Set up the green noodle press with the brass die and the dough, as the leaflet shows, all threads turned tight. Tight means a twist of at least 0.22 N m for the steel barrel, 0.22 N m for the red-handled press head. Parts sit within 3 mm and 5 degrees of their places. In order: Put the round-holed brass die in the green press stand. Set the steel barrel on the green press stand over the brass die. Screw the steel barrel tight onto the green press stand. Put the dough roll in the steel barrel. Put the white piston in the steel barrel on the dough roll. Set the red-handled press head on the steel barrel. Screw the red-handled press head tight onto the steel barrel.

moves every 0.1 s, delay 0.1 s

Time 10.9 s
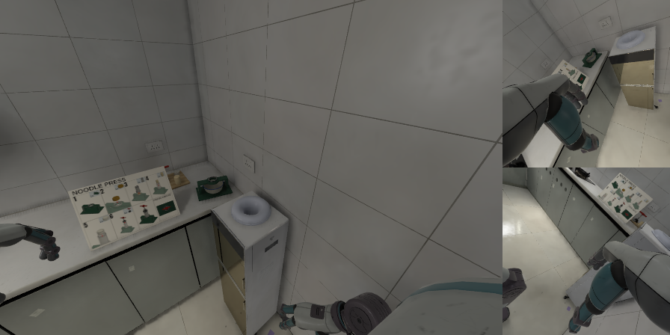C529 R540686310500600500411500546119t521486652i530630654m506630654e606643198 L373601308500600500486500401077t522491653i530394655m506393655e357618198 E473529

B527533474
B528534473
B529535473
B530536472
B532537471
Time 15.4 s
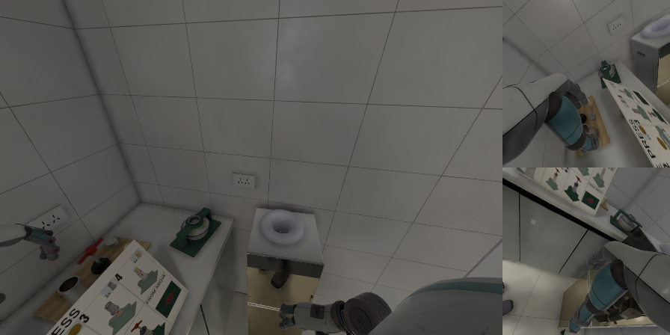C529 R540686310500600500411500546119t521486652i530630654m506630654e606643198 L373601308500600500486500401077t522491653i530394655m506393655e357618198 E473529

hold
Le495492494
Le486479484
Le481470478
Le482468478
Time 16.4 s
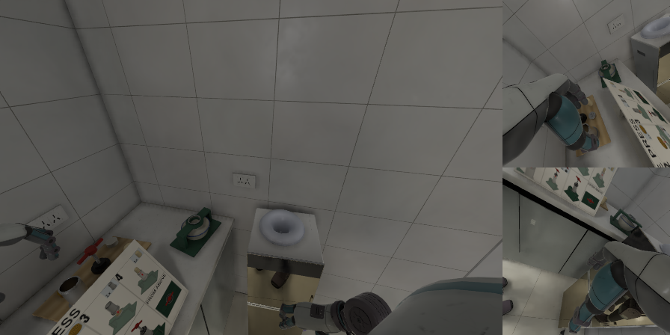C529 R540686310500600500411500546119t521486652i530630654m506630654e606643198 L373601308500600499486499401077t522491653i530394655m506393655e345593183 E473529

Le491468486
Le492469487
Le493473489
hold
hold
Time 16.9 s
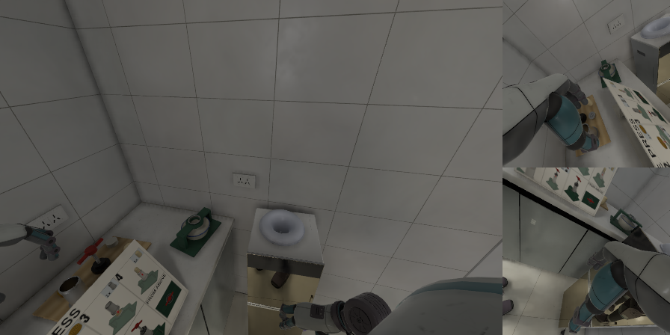C529 R540686310500600500411500546119t521486652i530630654m506630654e606643198 L373601308500600500486500401077t522491653i530394655m506393655e341580178 E473529

hold
hold
hold
E514503
E541508
E576515
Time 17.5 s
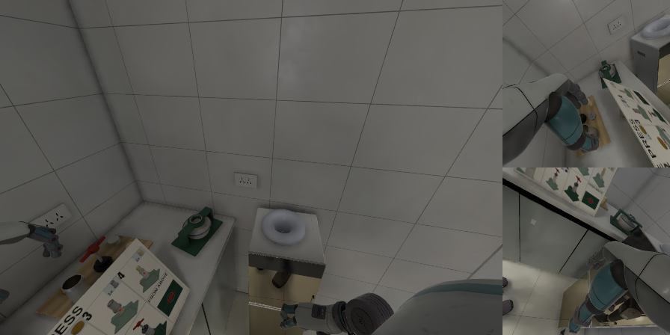C530 R545685308500600500414500551119t521486652i530630654m506630654e604642192 L377600315500600500481500402077t522491653i530394655m506393655e339580186 E476530

E607521
E624525
E625525
E607522
E574515
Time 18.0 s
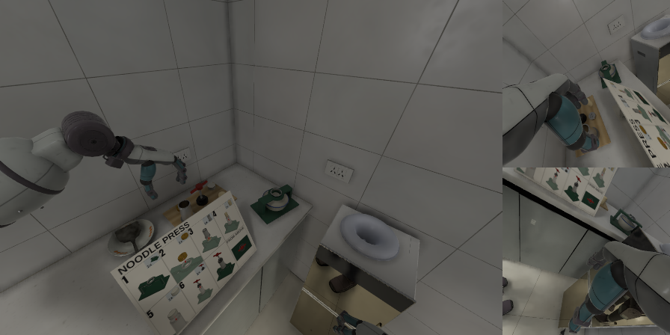C537 R582683270500600500457500590119t521486652i530630654m506630654e566640141 L447598369500600500429500429077t522491653i530394655m506393655e343577284 E510537

hold
hold
hold
hold
hold
hold
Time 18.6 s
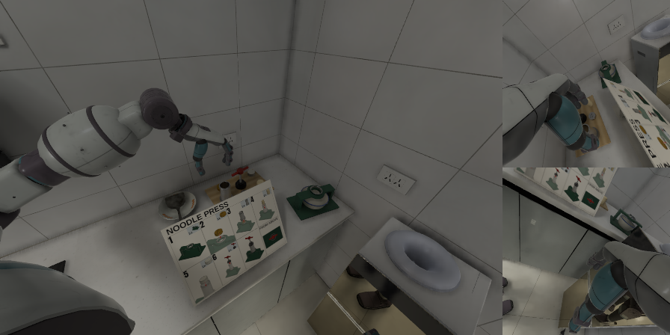C538 R586682258500600500470500595119t521486652i530630654m506630654e554639132 L467597375500600500420500440077t522491653i530394655m506393655e352576305 E518538

L499499501
L499495505
L498492512
L495501524500498500500
L493515535500497500500
L493526541500497500500
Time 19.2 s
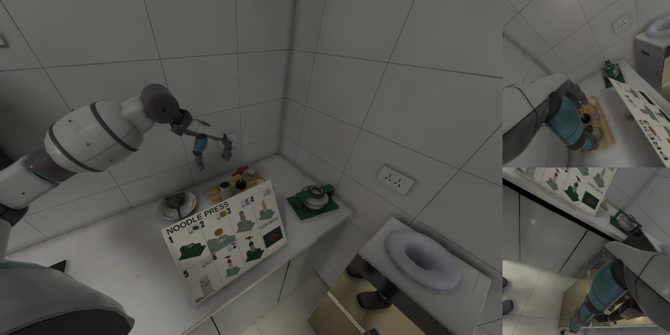C538 R586682258500600500470500595119t521486652i530630654m506630654e554639133 L465597383500600500421500438077t522491653i530394655m506393655e354577308 E518538

L492530542501496500500
L492533541501496500500
L492534540501495500500
L493535539501495501500
L493536539501495501500
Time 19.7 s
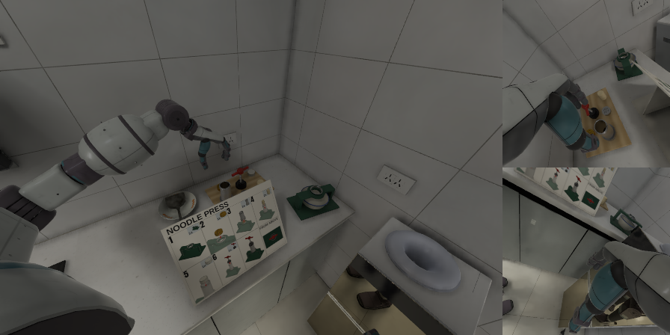C538 R587682258500600500470500595119t521486652i530630654m506630654e554639132 L461615406500600499426500432077t522491653i530394655m506393655e362588313 E518538

L493539537501496500500
L493540535501496500500
L494541533501495500500
L494543531502495501500
L494546528502495501500
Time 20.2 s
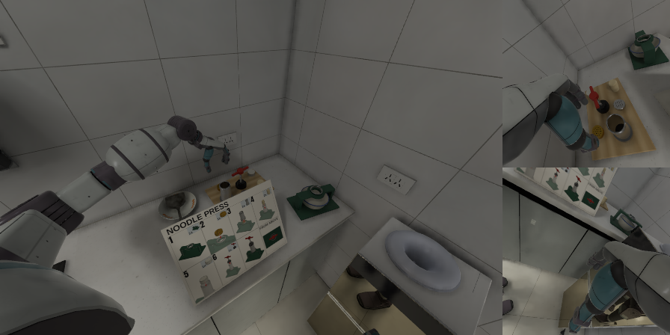C538 R587682258500600500470500595119t521486652i530630654m506630654e554639132 L457636425500600499432499427077t522491653i530394655m506393655e372597317 E518538

L495547525501495500500e515515504
L496549521501495500500
L497550516501496501500
L498549511501497501500
L498543507502498500500
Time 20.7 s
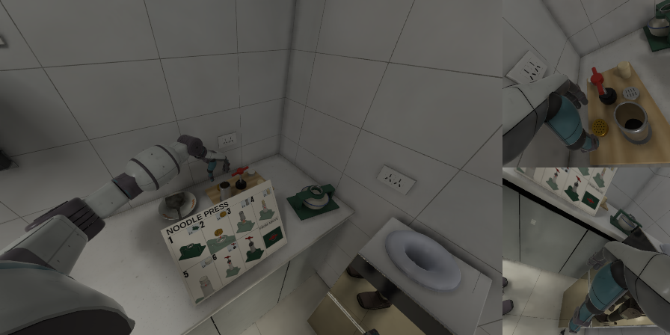C538 R586682258500600500470500595119t521486652i530630654m506630654e554639132 L455661435500600499438499422077t522491653i530394655m506393655e380606319 E518538

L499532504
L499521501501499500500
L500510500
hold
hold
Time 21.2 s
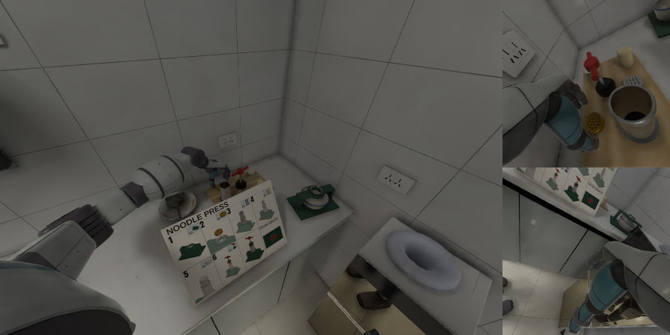C538 R586682258500600500470500595119t521486652i530630654m506630654e554639132 L455672436501600500439500421077t522491653i530394655m506393655e383610318 E518538

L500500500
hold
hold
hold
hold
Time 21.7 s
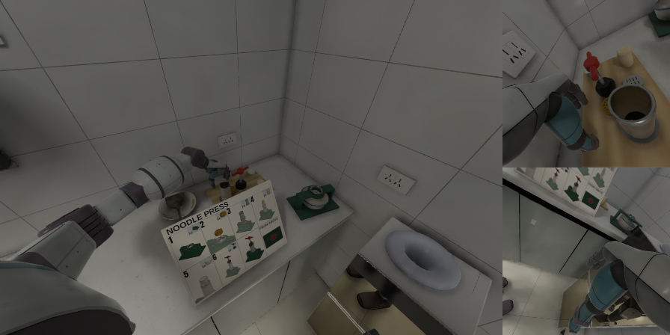C538 R586682258500600500470500595119t521486652i530630654m506630654e554639132 L455672436500600500439500421077t522491653i530394655m506393655e383610318 E518538

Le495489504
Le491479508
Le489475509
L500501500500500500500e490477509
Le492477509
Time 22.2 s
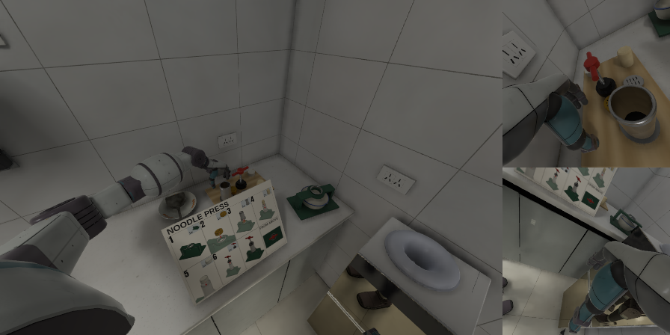C538 R587682258500600500470500595119t521486652i530630654m506630654e554639133 L455672436500600500439500421077t522491653i530394655m506393655e380603320 E518538

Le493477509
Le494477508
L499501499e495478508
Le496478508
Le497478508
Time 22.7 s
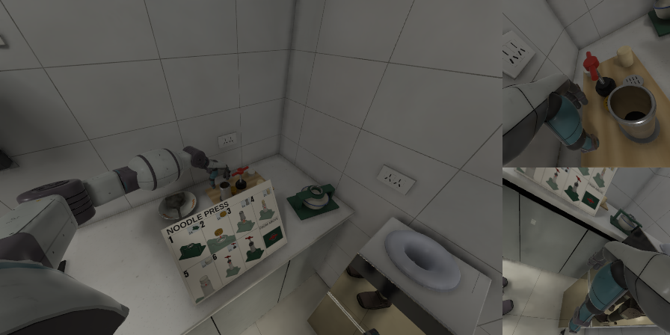C538 R587682258500600500470500595119t521486652i530630654m506630654e554639133 L455672436500600500439500421077t522491653i530394655m506393655e376591325 E518538

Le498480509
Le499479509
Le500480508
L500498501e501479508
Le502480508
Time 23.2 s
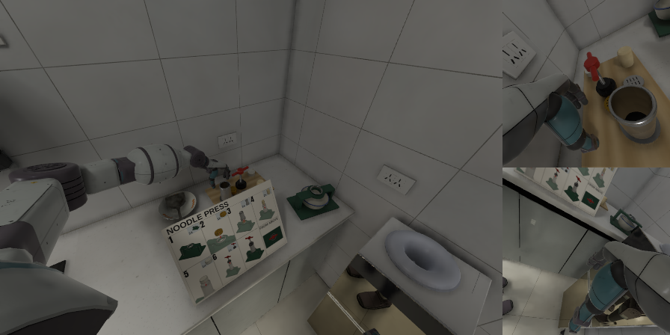C538 R587682258500600500470500595119t521486652i530630654m506630654e554639133 L455672436500600500439500421077t522491653i530394655m506393655e376578330 E518538

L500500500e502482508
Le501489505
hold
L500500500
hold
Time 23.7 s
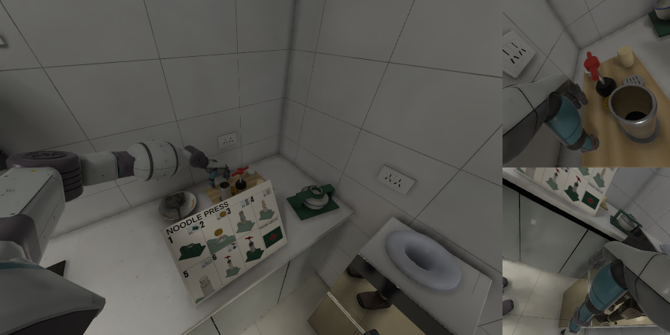C538 R586682258500600500470500595119t521486652i530630654m506630654e554639132 L455672436500600500439500421077t522491653i530394655m506393655e376573332 E518538

hold
L501491500500498500500
L502480501500495500500
L505470504500487500500e495495497
L508466505500479500500e497502497
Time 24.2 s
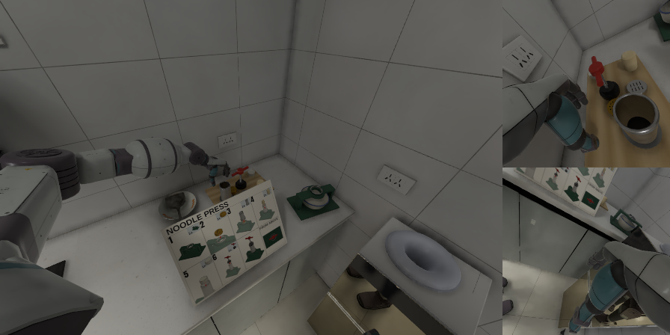C538 R587682258500600500470500595119t521486652i530630654m506630654e554639132 L456664437500600500446500416077t522491653i530394655m506393655e374571331 E518538

L512462509500472501500e503505501
L516457513500467501500e512502509
L522459510500463501500e521500515
L526462504501462501500e527499519
L523483491501462501500e528504517
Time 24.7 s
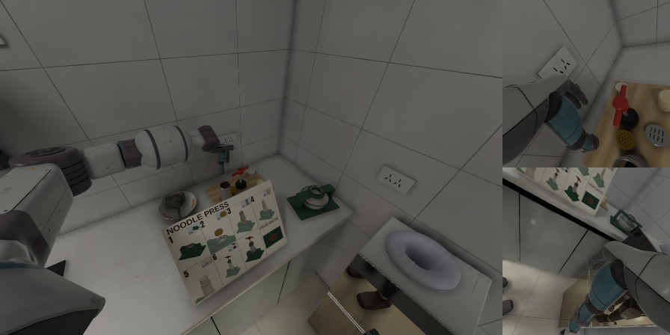C538 R587682258500600500470500595119t521486652i530630654m506630654e554639132 L465644441501600500504500400077t522491653i530394655m506393655e381572336 E518538

L516511477500462501500e526514512
L509535474500463502500e528523510
L505545481500463502500e534528511
L503549489499465502500e538530510
L503548494499470501500e538529507
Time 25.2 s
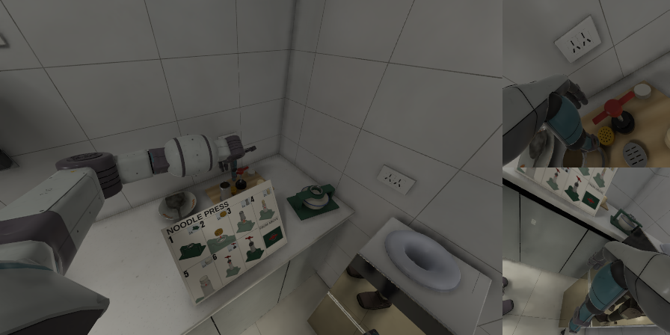C538 R586682258500600500470500595119t521486652i530630654m506630654e554639132 L470659431501600500565499424077t522491653i530394655m506393655e396583341 E518538

L502541496500479501500e530523504
L500530497500489502500
L499517498
L500507499
L500501500500500500500
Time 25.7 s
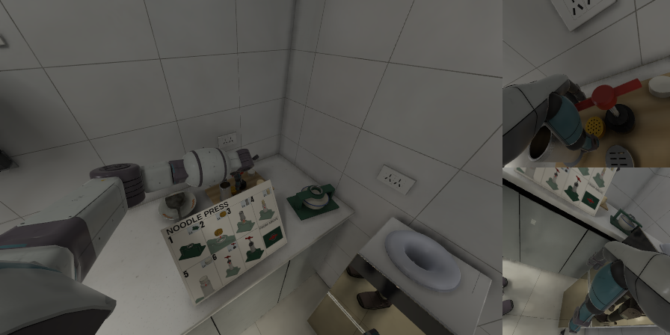C538 R587682258500600500470500595119t521486652i530630654m506630654e554639133 L470672431500600500579500439077t522491653i530394655m506393655e405590342 E518538

hold
hold
L500495500t500496500i500504500m500504500
L500487500t500495500i500505500m500505500
L500476500
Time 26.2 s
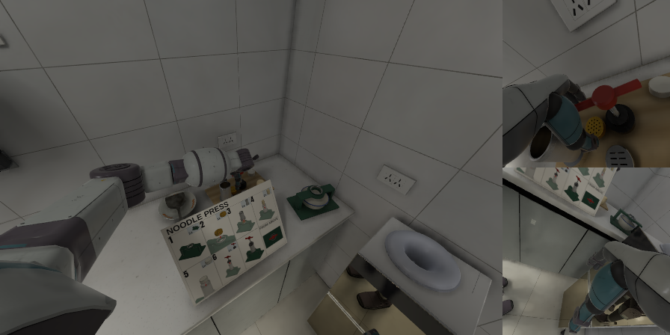C538 R586682258500600500470500595119t521486652i530630654m506630654e554639132 L470671431500600500579500439073t522489653i530396655m506396655e405590342 E518538

L500467499t500493500i500504500
L500461499t499500500i500501500e493482504
L500458500t500497500i500503500m500502500e493480505
L507460506500503500500t500502500i500499500m500501500e500482506
L518467513499507500500e511486509
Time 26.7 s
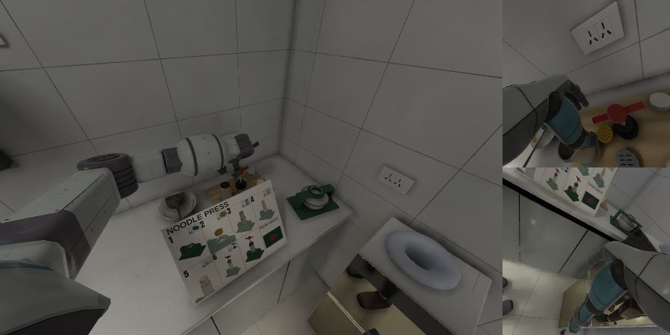C538 R587682258500600500470500595119t521486652i530630654m506630654e554639133 L471650431500600501578500438063t522484653i530401655m506399655e401581344 E518538

L528478520499510500500e521490512
L532493524500510500500e527496512
L526504520500508500500
L515508512501505500500
L505509504501503500500
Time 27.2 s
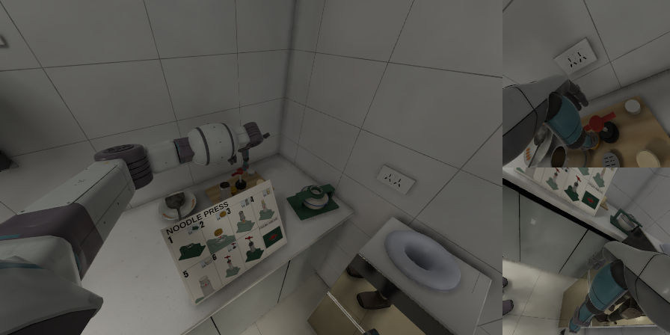C538 R586682258500600500470500595119t521486652i530630654m506630654e553639132 L484646441500600500568500427066t522485653i530399655m506399655e412579349 E518538

hold
L500500500
hold
hold
hold
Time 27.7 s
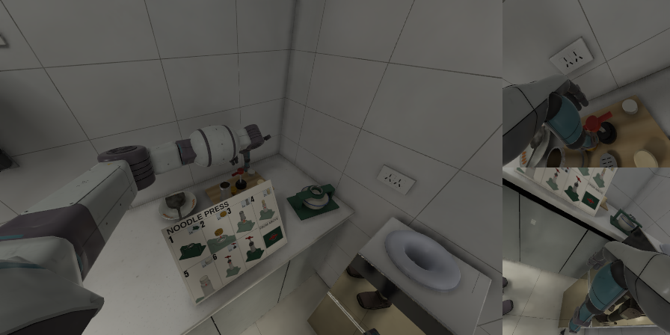C538 R586682258500600500470500595119t521486652i530630654m506630654e554639133 L484647441500600500567500426066t522485653i530399655m506399655e412580349 E518538

L501508500t500498500i500502500m500502500
L501516500t500494500i500506500m500506500
L501521499t500491500i500509500m500509500
L500517500t500489500i500510500m500510500
L500511500t500489500i500510500m500510500
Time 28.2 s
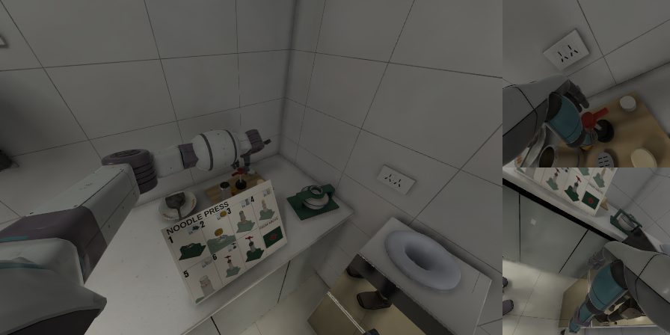C538 R587682258500600500470500595119t521486652i530630654m506630654e554639132 L485653441500600500567500426051t522478653i530407655m506407655e413582348 E518538

Lt500490500i500511500m500511500
Lt500490500i500507500m500507500
Lt500497500i500506500m500505500
Lt500496499i500504499m500502499
Lt501486496i500511497m500506498
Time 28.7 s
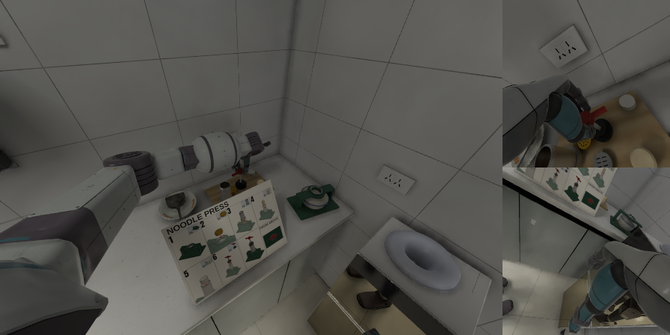C538 R587682258500600500470500595119t521486652i530630654m506630654e554639133 L485655441500600500567500426032t522469654i530418655m506417655e414584348 E518538

Lt502475492i500516495m500508496
L500497500500501500500t501481494i500512496m500506497
L501494501500504500500t501483495
L503493502500510500500t501481495i499512496m500507498e492492500
L504495502500516500500t502482496i499511497m500506498
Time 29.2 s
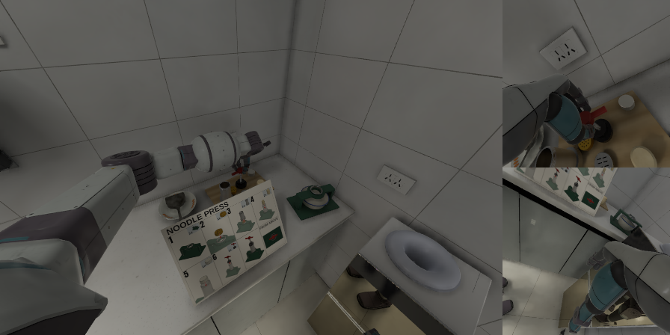C538 R587682258500600500470500595119t521486652i530630654m506630654e554639132 L485654441500600500564500423029t522468653i530419654m506418654e413583348 E518538

L505497503500519500500t502481495i499512497
L505499504500521500500t502478494i500514496m501507498
L505499504500522499500t502475493i500516495m501508497
L505500504500523499500t503474492i499517495m501509497
L505500504500523499500e486494497
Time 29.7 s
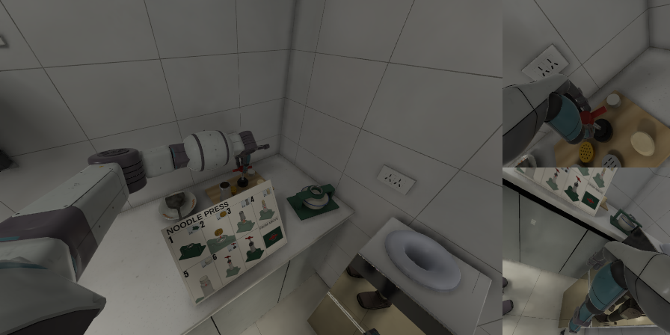C538 R587682258500600500470500595119t521486652i530630654m506630654e554639132 L488653443499600500528500404029t522467653i530419654m506417654e405580346 E518538

L505500503500522499500e488493498
L505500503500519499500
L504503503500516499500
L503505502500510499500
L501505500500505499500
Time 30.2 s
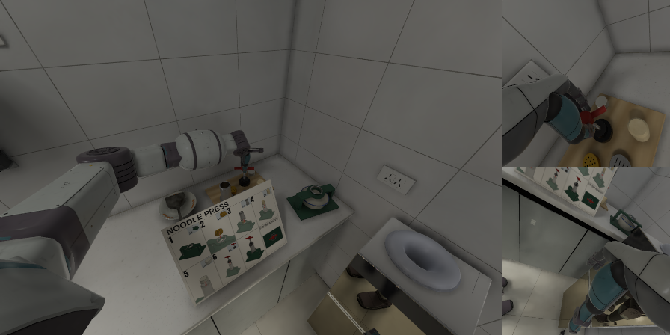C538 R587682258500600500470500595119t521486652i530630654m506630654e554639132 L490654445499600500498500400029t522467653i530418654m506417654e402578345 E518538

hold
L500500500
hold
hold
L500501500t502481495i500513496m500507498
Lt500494499i500504499m500502499
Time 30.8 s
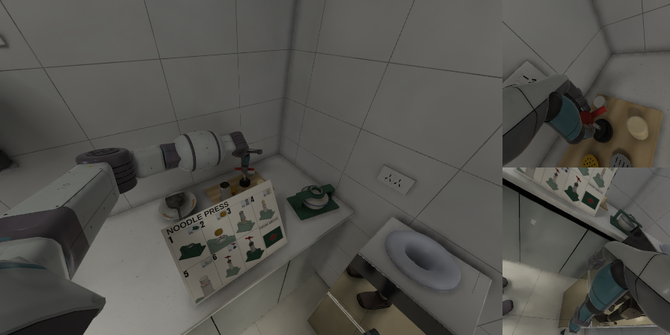C538 R587682258500600500470500595119t521486652i530630654m506630654e554639132 L490655445500600500495500400029t522467653i530418654m506417654e401579345 E518538

L500500500t500501500i500499500m500499500
hold
Li500499500m500499500
Lt500500499m500499500
Lt500502500i500497500m500497500
Lt500507500i500492500m500493500
Lt500509501i500491500m500492500
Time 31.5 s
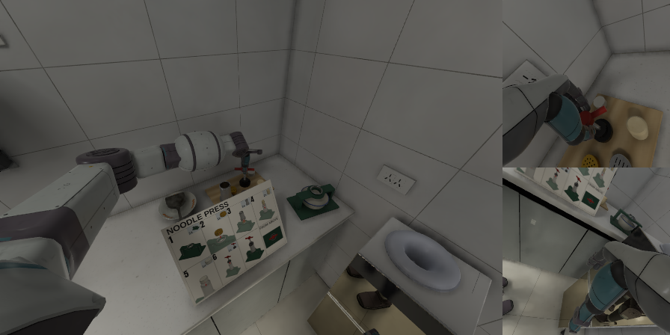C538 R587682258500600500470500595119t521486652i530630654m506630654e554639132 L490656445500600500495500400034t522470653i530416655m506415655e401579345 E518538

Lt500506500i500494500m500495500
Lt500502500i500498500
hold
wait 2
L500490500t500503500i500497500m500497500
L500479500t500506500i500493500m500493500
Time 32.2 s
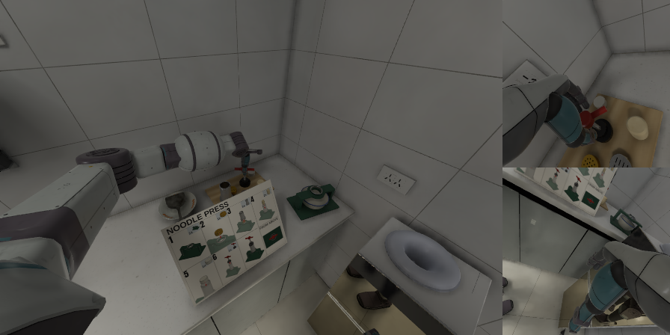C538 R587682258500600500470500595119t521486652i530630654m506630654e554639132 L490656445500600500495500400050t521477653i530407655m506407655e401579345 E518538

L499464499500497500500t500509500i500491500m500490500e495484502
L496456496500493500500t500510500i500490500m500490500e493480503
L488453490500487500500m500493500e488480500
L479461482499482501500
L471484475499479501500t500502500
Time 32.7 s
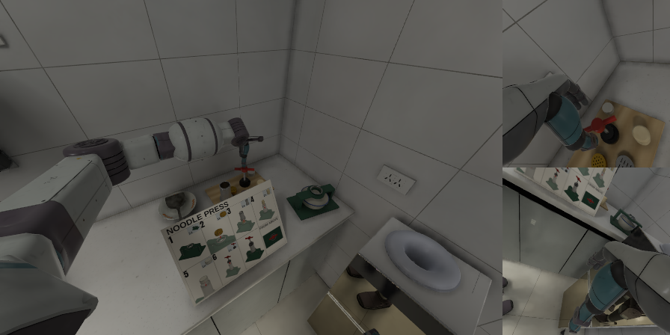C538 R586682258500600500470500595119t521486652i530630654m506630654e553639132 L488637443501600501505501400073t521488653i530395655m506395655e397571345 E518538

L468512472499479500500
L473538477499479501500
L482548486499479501500e504519497
L490556492499479501500e515522501
L494557495500479501500e521525502
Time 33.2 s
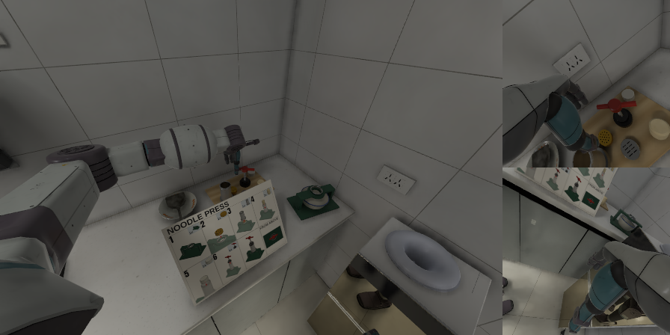C538 R587682258500600500470500595119t521486652i530630654m506630654e554639133 L474647431501600500546500411076t521490653i530394655m506394655e393578341 E518538

L498554496500482501500e523527502
L498549497500485501500e522525502
L499537498500491501500e516518501
L500523499
L500510500
